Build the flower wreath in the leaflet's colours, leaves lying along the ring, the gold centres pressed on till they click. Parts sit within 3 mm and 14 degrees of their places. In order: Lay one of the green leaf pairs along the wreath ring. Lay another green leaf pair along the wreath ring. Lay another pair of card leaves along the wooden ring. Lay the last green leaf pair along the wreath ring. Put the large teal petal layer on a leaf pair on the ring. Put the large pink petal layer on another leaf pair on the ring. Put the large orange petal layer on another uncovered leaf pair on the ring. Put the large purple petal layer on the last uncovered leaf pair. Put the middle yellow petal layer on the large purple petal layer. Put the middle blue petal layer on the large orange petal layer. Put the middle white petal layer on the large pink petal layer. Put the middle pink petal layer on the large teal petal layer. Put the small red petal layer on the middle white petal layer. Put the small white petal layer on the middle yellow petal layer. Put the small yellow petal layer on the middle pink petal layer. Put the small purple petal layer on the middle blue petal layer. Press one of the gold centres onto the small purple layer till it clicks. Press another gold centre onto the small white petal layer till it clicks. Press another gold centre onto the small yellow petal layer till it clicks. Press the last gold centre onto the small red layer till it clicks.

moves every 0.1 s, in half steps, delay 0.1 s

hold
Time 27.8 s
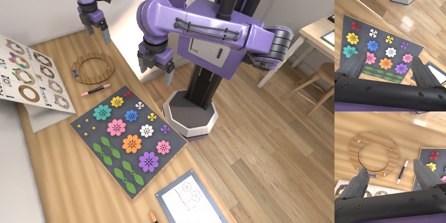C562 R432632412500600500583500445094e514560422 L498617346500600500584500445094e581578346

Re497494511
Re493488527
Re490482538
hold
hold
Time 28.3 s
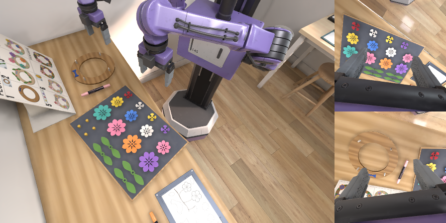C562 R432632412500600500584500445094e513559425 L498617345500600500584500445094e581578346

hold
hold
B501500502
B504500512
B509500529
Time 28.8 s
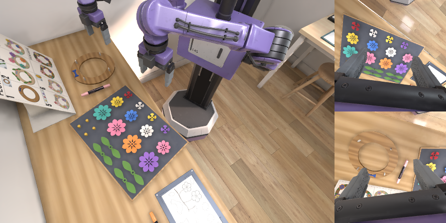C562 R431632412500600500584500445094e512558426 L498617345500600500584500445094e581578346

R501500496 L501500496 B514501546
R501500490 L503502492 B518501558
B521501566
B522501570
B522501570
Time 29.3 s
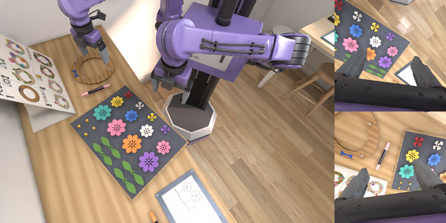C562 R435632376500600500593500462094e511558409 L513617324500600500593500462094e592578341

B520501565
B517501556
B513501544
B509501527
B504500511
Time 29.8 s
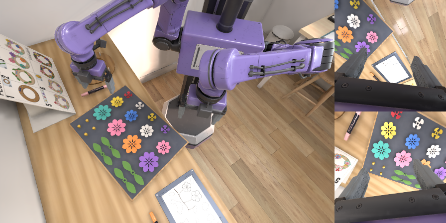C562 R446632340500600500598500482094e514558386 L533617305500600500598500482094e608578338

R496500507 L496498504
hold
hold
hold
hold
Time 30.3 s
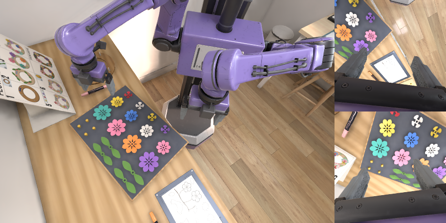C562 R445632340500600500599500483094e514558385 L534617305500600500599500483094e609578338

hold
hold
R501516484500488500460 L524512501
R503532466500476500460 L551524500500498500500
R507550448500464500460 L583540499
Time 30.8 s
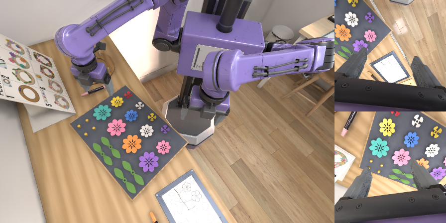C562 R445633339500600500599500486067e514558384 L535618305500600500599500483094e610578337

R509558438500460500467 L605550497500496500500
R509562435500456500500 L616556497
R507562436499456501500 L619558500501496499500
R507562436499454501500 L620558502501496499500
R507564436499454501500e473526456 L622558500501496499500
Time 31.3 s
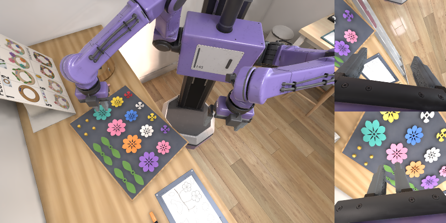C562 R447645326500600500599500516022e508561378 L557628304500600500599500485094e633580333

R509564435500454500500e472530455 L622558500501496499500
R509564435500456500500e470532453 L622558500501496499500
R507564434499456499500e469534455 L622558500501496499500
R506564435497456500500 L622558500501496499500
R506562435497454500500 L622558500501496499500
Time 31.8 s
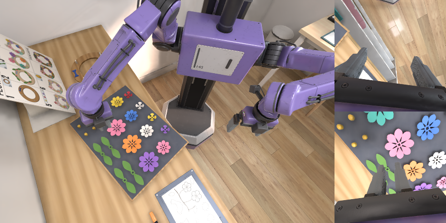C562 R449658312500600501589499546022e501567368 L582640305500600500599500488094e657587336

R507562436499456501500 L622558500501496499500
R506554443499460501500 L620560499
R504546453499468501500 L620560499500496497500
R503528472 L622558500500496497500
R501514487500490500500 L622558500
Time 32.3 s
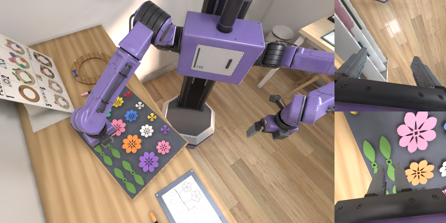C562 R450670300500600500572500570022e495575360 L607653305500600500600500491094e678597346

L619556500500496500500
L610554500501496499500
L592544499
L569532499500498497500
L542518497
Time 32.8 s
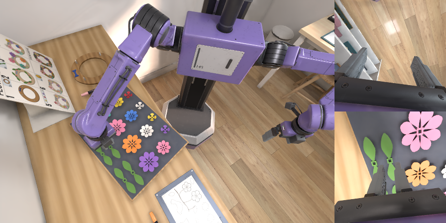C562 R450671299500600500570500572022e494577358 L629664305500600501600501493094e692610359

L521508499
hold
hold
hold
R500522500
R499546501
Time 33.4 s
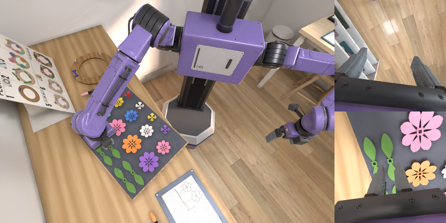C562 R450671299500600500570500571022e494577358 L633666305500600500600500493094e694614362

R499562501
R497560500500500500497
R500542500500500500496
R500522500499500501497
hold
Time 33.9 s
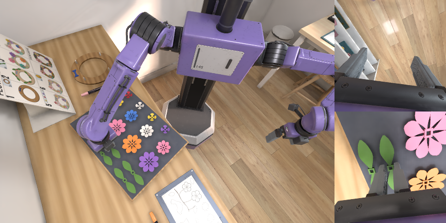C562 R450681299500600500570500571018e493581355 L633665305501600500600499493094e694614362

R500502500500500500497
hold
hold
hold
R499476504500508500500
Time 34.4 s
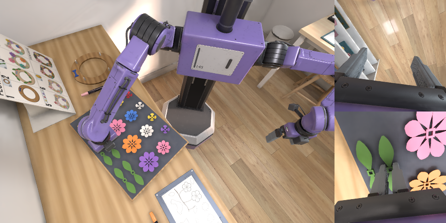C562 R450682299500600500570500571014e492581355 L633665305501600500600499493094e694614362

R496452513500518500500e517476517
R490440533499530501500e521464527
R484446555500540500500e521460533
R480464574500546500500e517460534
R473480583500548500500e513464533
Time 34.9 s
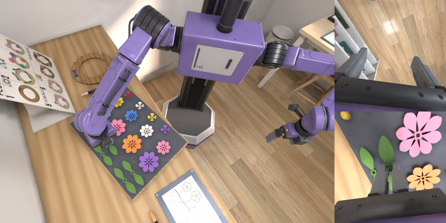C562 R449674304500600500579500561014e495576359 L633666305501600500600499493094e694614362

R472492588500548500500e510470530
R473498589500548500500e507474527
R473498589500550500500e507478524
R474500590501550499500e506480523
R473500589501550499500
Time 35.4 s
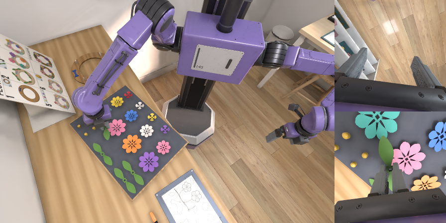C562 R443672321500600499595500530014e497570365 L633665305501600500600499493094e694614362

R473500589501550499500
R473500589500550500500
R473500589500548500500
R474500590501548501500
R473500589501548501500e499492513
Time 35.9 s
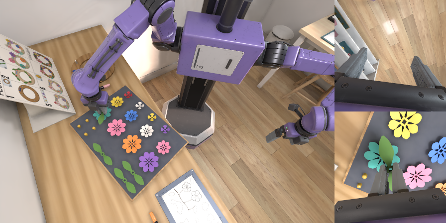C562 R437672340500600499600500494014e497566370 L633665305501600500600499493094e694614362

R473500589503550500500e496494510
R474500588501550499500e493496510
R473500589500550500500e489494511
R473500589500548500500
R473500589500548500500
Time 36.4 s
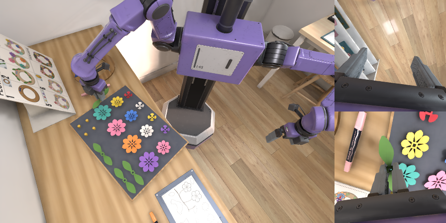C562 R431672358500600500591500459014e495564373 L633666305501600500600499493094e694614362

R473500589500548500500
R473500589501550501500
R473500589501550501500
R473500589503550500500
R473500589501548499500e469506506
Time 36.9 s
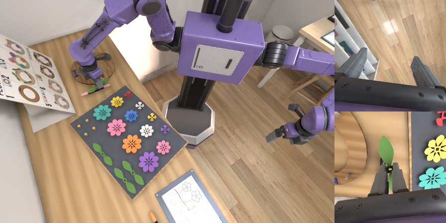C562 R426672377500600499571500430014e490563376 L633665305501600500600499493094e694614362

R473500589501548499500
R473500589500548500500
R473500589501550501500
R474500588501550501500
R473500589501550501500
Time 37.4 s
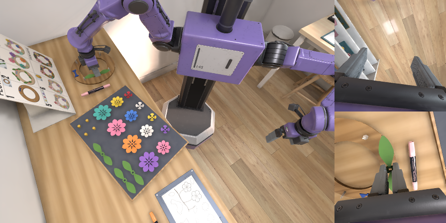C562 R420672395500600499543499410014e483564379 L633665305501600500600500493094e694614362

R473500589500548500500
R473500589500548500500e453514518
R473500589500548500500
R473500589501550501500
R474502588501548501500
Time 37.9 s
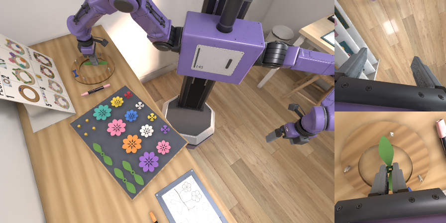C562 R414672414500600499508499400014e474567383 L633665305500600500600500493094e694614362

R477504579501544501500
R483506565501536499500
R489504542501524499500
hold
hold
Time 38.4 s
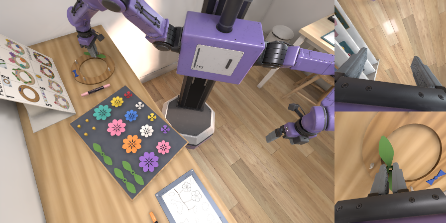C562 R409673429500600500479500402014e465570388 L633665305501600500600500493094e694614362

hold
hold
hold
R506504520
R513508541
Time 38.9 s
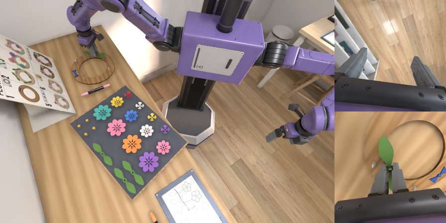C562 R409673430500600500477500403014e465570388 L633665305501600500600499493094e694614362

R518510555
R517510554e484504524
R513510538e487504516
R507510518e490506507
R503512506
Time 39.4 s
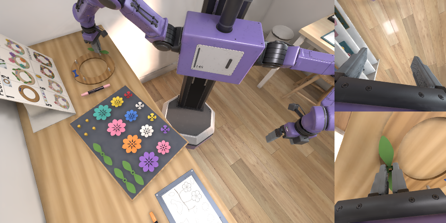C562 R412675439500600500477500403014e462570393 L633665305501600500600499493094e694614362

R500514500
R500516500
R500518500
R500520500
R500522500
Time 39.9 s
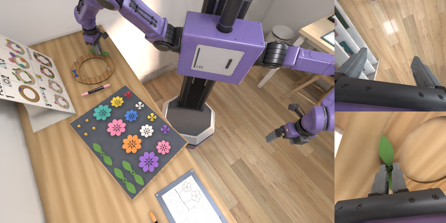C562 R412678440500600500477500403014e461571394 L633665305501600500600499493094e694614362

R500524500
R500522500
R500516500
hold
hold
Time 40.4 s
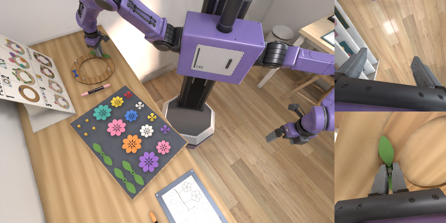C562 R412682440500600500477500403014e458573395 L633665305501600500600499493094e694614362

hold
R500498500500500500508
R500494500
R501470499500498500500
R501444493500494500500
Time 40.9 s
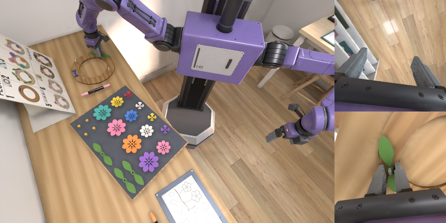C562 R412682440500600500477500403022e458573395 L633665305501600500600499493094e694614362

R507438467500480500500
R513450436500466500500e555472462
R518470414500454500500e557476458
R519486402500450500500e555480456
R520494398500450500500
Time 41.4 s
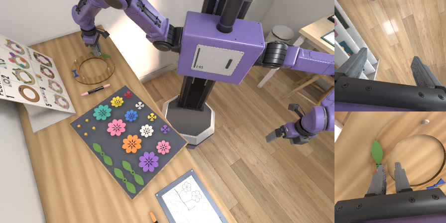C562 R414672429500600500497500400022e467568389 L633665305501600500600499493094e694614362

R520500398500450500500
R521500397499450499500
R520500398499450499500
R520500398499450499500
R520500398499450499500e544494476
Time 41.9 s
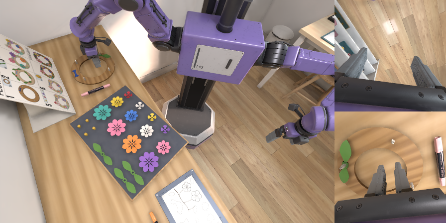C562 R419672408500600501533501405022e478565382 L633665305501600500600499493094e694614362

R521500397499450499500e542496475
R521500397500450500500
R521500397500450500500
R520500398499450501500
R520498398497450500500
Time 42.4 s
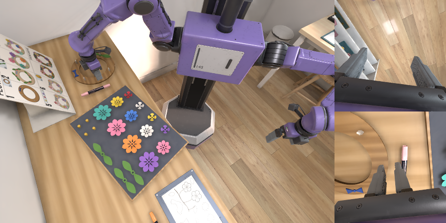C562 R423672387500600501564501423022e487564377 L633665305501600500600499493094e694614362

R520498398497448500500
R520500398499450499500e521504482
R520500398499450499500e518508479
R520500398500450500500
R521500397500450500500
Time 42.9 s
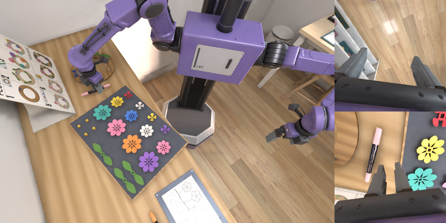C562 R427672365500600500587500451022e492564374 L633665305501600500600499493094e694614362

R521500397500448500500
R520500398499450499500
R519500397499450499500
R520500398499450499500e500516477
R521500397499450499500e501518473
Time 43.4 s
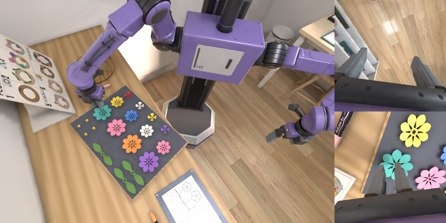C562 R432672344500600501599500486022e494566370 L633665305501600500600499493094e694614362

R521500397497450500500
R521500397499450501500
R520500398499450501500
R520500398500450500500
R520500398499450499500
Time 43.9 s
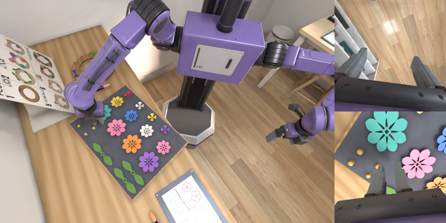C562 R436672323500600500597500523022e494571364 L633665305501600500600499493094e694614362

R520502398499450499500
R520504398499450499500e487542465
R520508398499450501500
R519516402499450501500
R517528421499456501500
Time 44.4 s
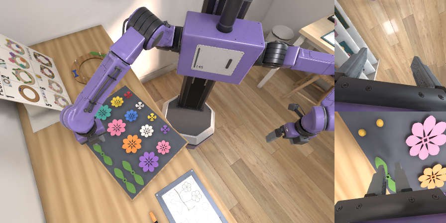C562 R440672301500600500583500556022e491579358 L633665305501600500600499493094e694614362

R510536445499464499500
R506530472
R501516487499490499500
hold
hold
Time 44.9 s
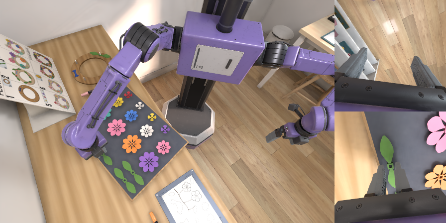C562 R442678292501600500570499571022e488586353 L633665305501600500600499493094e694614362

R500500500
hold
R500510500
R501526501
R501532501500498500497
R501526501500498500496
